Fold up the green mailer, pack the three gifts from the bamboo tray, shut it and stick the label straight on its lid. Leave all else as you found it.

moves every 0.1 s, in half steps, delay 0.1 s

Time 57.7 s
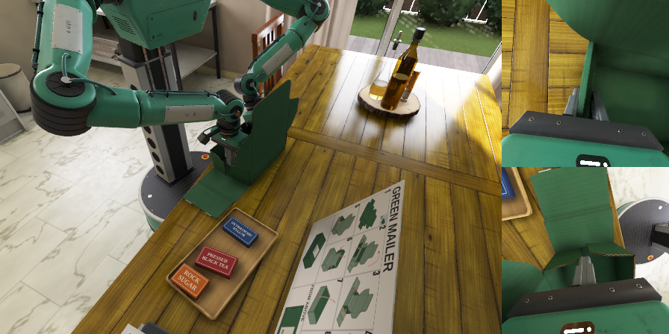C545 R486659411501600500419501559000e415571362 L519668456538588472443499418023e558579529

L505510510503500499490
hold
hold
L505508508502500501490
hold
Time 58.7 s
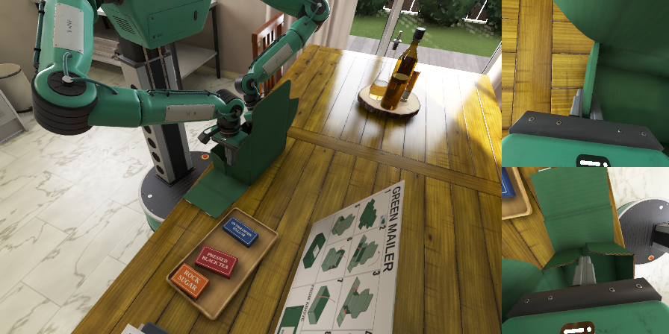C545 R486659412501600499419501559000e415571362 L520669458539588473443500418009e558579529

hold
hold
hold
L498498499500500500500
hold
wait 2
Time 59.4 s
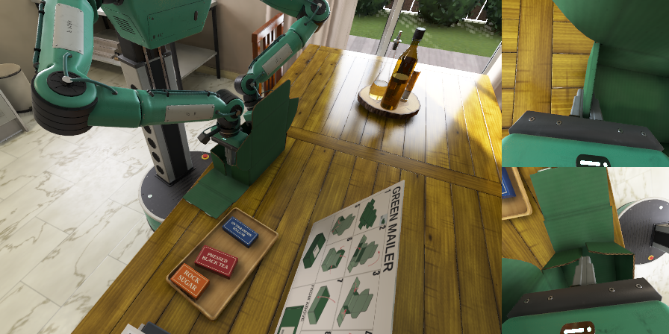C545 R486659412501600499419501559000e415571362 L520669458540588474443501418009e558579529

L498500499500500500512
hold
L501500503500500500500
hold
hold
L500502500
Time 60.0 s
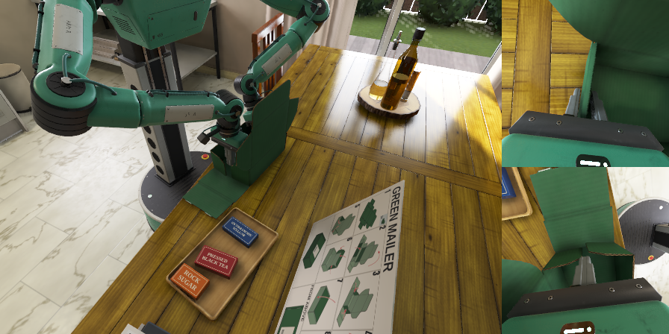C545 R486659411501600499419501559000e415571362 L519669457539588473443501418021e558579529

L497506497499500502493
L498508499
L502504505
L502504505500502500493
L502504505500500500493
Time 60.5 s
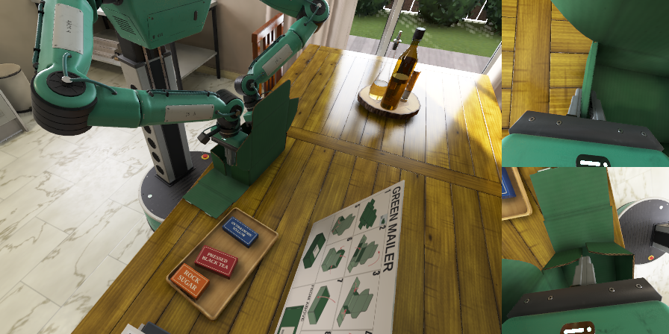C545 R486659411501600499419501559000e415571362 L519669457539588473443500418015e558579529

L499504502500500500495
L499504502500500500495
hold
hold
hold
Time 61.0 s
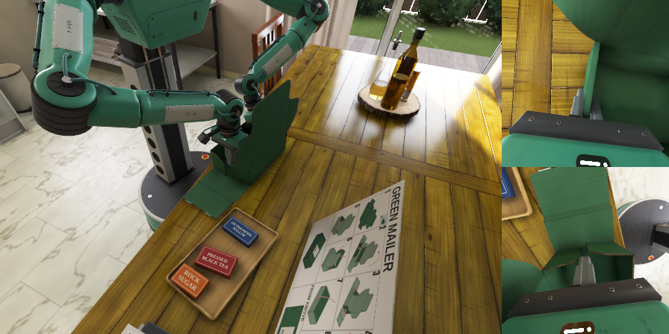C545 R486659411501600499419501559000e415571362 L520669458539588474443501418009e558579529

L496524499
L497540497
L497544497
R498510499 L497546497497500501510
L497546497497500501505
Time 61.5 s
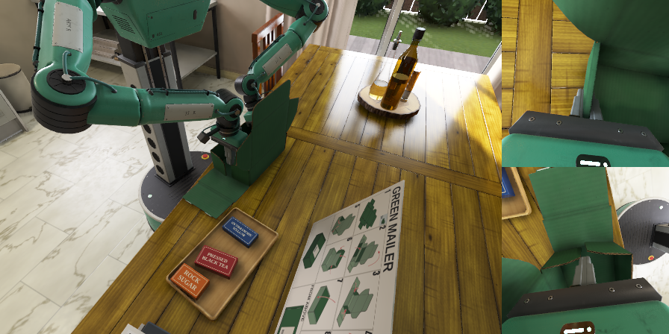C545 R486659412501600499419501559000e415571362 L520669458539588474443501418009e558580530

hold
L501532498
L503530499498500493497
Le490514486
hold
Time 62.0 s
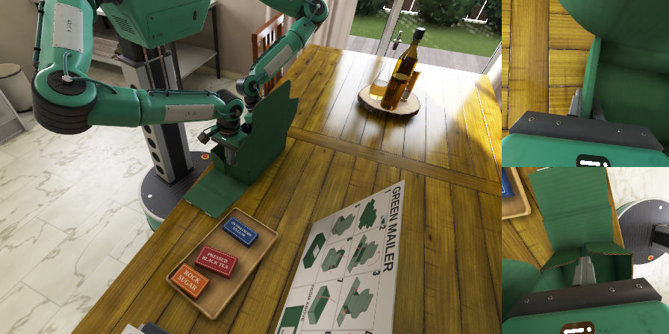C545 R486659412501600500419501559000e415572362 L519671457536590474442499418013e558580530

L501530496
hold
L501526496496498492508
L501510496
L501492496496500494506
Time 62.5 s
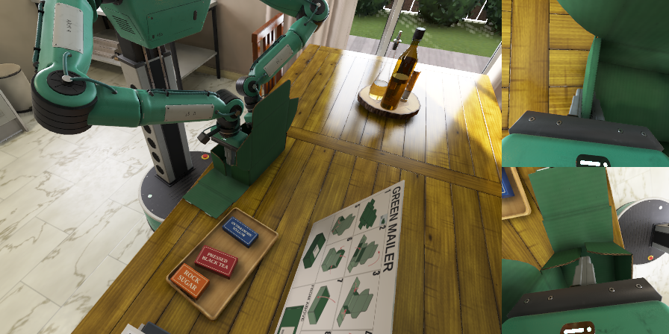C545 R486659412501600500419501559000e415572362 L519671458536590474442500418012e558579529

L500490494
L500494494498498493496
L500500500
L500500500497500497497
L499500502
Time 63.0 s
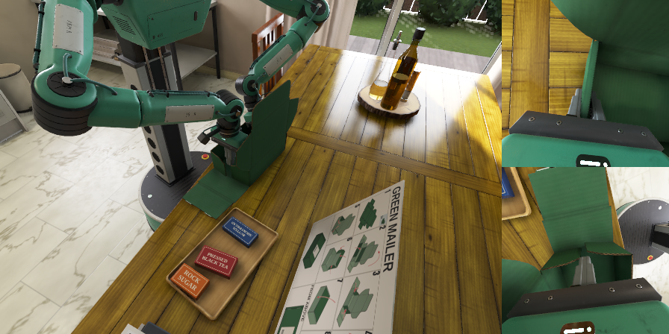C545 R486659412500600500419500559000e415571362 L519670457537589474443500418015e558579529

L498500499499500497494
L498500499499500497494
hold
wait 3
L497522497
L497538497e490520492
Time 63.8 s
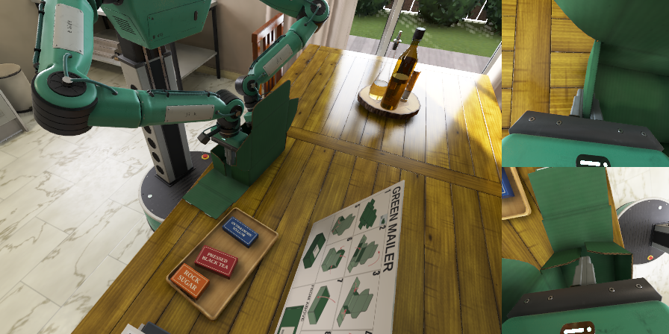C545 R486659412500600500419500559000e415571362 L519670457538589474443500418009e558579529

L497544497
L497544497498500499504
hold
hold
hold
